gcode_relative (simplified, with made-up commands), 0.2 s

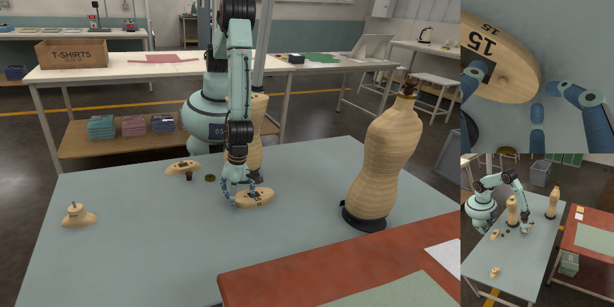R 453 -86 29, 0 -3 -100, 8 -100 3, 61, tips 0 -74 147, 18 11 147, -18 10 147. Base. Camera 1167 -352 635, -82 28 -49, 31 95 3

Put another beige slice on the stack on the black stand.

G91 G1 X0.6 Y-0.2 Z-9.0 A0.0 B0.0 C0.0 S60.5
